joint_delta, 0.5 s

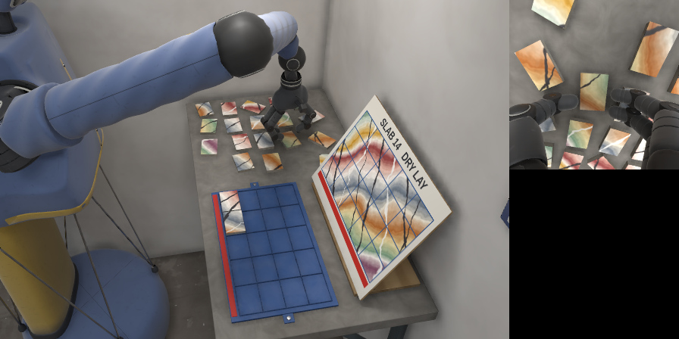R joints 115 10 -117 97 -64 21 -20, 752 74 871, 0 1 -100, -96 -29 0, 48, tips 0 -36 159, 15 34 160, -15 34 160. Torso joints 556. Base. Camera 539 -1137 1810, 6 74 -66, 100 -10 -1

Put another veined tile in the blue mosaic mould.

R488499495498505489497501t500500500i500500500m500500500 B500500500
